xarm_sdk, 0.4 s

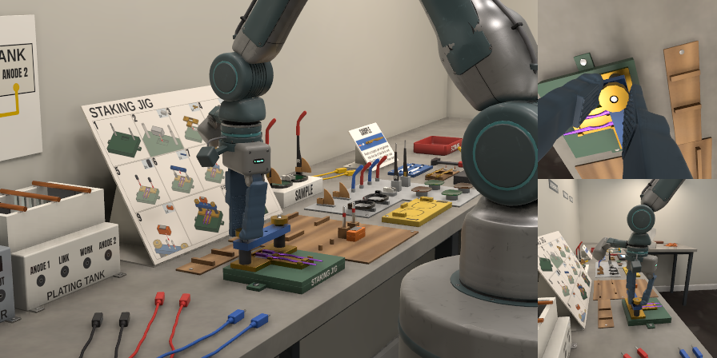R 494 127 77, 4 0 -100, 99 -10 4, 27. Base. Camera -689 866 454, 81 -55 -21, -56 -83 -1
arm.set_servo_cartesian([493.7, 127.4, 77.1, 177.8, 0.0, 84.5])
arm.set_gripper_position(254)
base.move(0.0, 0.0, 0.0)

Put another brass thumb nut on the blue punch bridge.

arm.set_servo_cartesian([489.2, 117.1, 75.8, 177.4, 0.5, 35.7])
arm.set_gripper_position(0)
base.move(0.2, 0.0, 0.0)
